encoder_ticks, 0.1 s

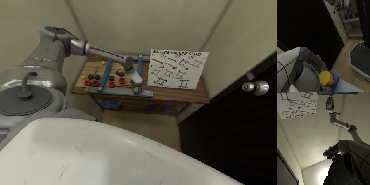R joints -59 13 -19 94 -10 101 -120, 80 -290 192, 44 -35 82, 51 85 9, 104, tips 9 -10 133, 25 112 135, 7 113 135, -11 113 131. L joints 63 61 -88 106 114 -44 -67, 501 203 81, -5 0 -100, 27 96 -1, 38, tips 14 -24 134, 26 -77 136, 7 -78 135, -11 -43 71. Torso joints 854. Base. Camera 115 28 718, 49 20 -85, 38 -93 0
1382,2192,1837,3114,1931,3194,680,104,9,-10,133,25,112,135,7,113,135,-11,113,131,2761,2739,1044,3258,3345,1548,1282,38,14,-24,134,26,-77,136,7,-78,135,-11,-43,71,854,0,0,2048

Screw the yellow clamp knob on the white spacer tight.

1383,2191,1837,3114,1932,3193,680,104,9,-10,133,25,112,135,7,113,135,-11,113,131,2798,2792,915,3361,3123,1794,1659,38,14,-23,134,26,-78,136,7,-78,135,-11,-43,71,855,0,0,2048
